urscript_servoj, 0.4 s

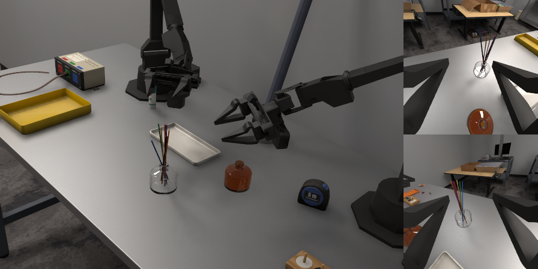R joints 67 1 130 -128 44 -34, 342 -92 198, 83 54 -15, 54 -84 -4, 66. L joints 61 -10 130 -95 26 -65, 345 136 197, 77 -48 -42, -50 -86 9, 66. Camera 1062 784 729, -62 -62 -49, -73 68 6
servoj([1.1689, 0.0230, 2.2721, -2.2390, 0.7761, -0.5931]) # right
rq_move(1) # right
servoj([1.0721, -0.1658, 2.2663, -1.6640, 0.4614, -1.1417]) # left
rq_move(0) # left

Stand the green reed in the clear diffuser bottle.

halt
